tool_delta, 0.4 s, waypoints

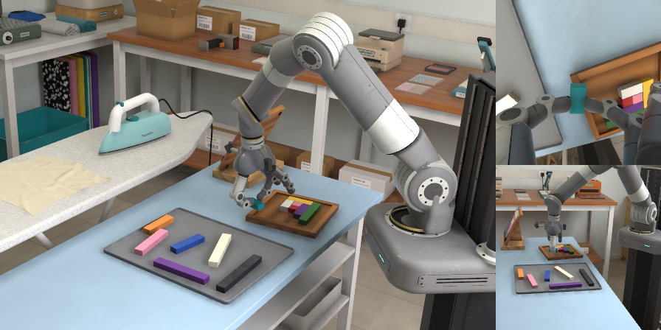R 62 849 1755, 10 99 9, 72 -13 68, 17, tips 0 -22 157, 30 116 164, 0 18 160, -30 110 168. Base. Camera 1698, 2 39 92, 100 -5 0

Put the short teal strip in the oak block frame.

R472584526499506460485t500502499i500500500m500498498r500500500 B500500500
